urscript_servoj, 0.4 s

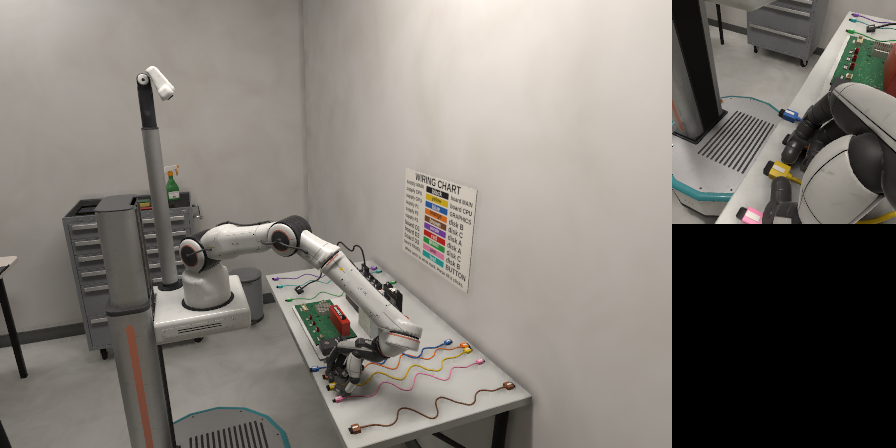R joints 47 67 61 -134 -121 87, 374 -379 2, -47 -2 -88, -10 99 3, 7, tips 24 46 154, 26 88 156, 9 61 105, -14 57 94, -31 56 85. Torso joints 535. Base. Camera 33 -1345 814, 33 90 -29, 94 -34 -1
servoj([0.8238, 1.1757, 1.0698, -2.3427, -2.1105, 1.5098])
rq_move(243)
set_thumb([0.024, 0.046, 0.154])
set_index([0.026, 0.088, 0.156])
set_middle([0.009, 0.061, 0.105])
set_ring([-0.014, 0.057, 0.094])
set_little([-0.031, 0.056, 0.085])
set_torso([0.535])
set_base([0.000, 0.000, 0.0000])

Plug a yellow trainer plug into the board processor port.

servoj([0.8219, 1.1739, 1.0788, -2.3626, -2.0848, 1.5048])
rq_move(255)
set_thumb([0.024, 0.051, 0.154])
set_index([0.025, 0.081, 0.157])
set_middle([0.008, 0.062, 0.105])
set_little([-0.030, 0.056, 0.084])
set_base([0.000, 0.000, -0.0002])
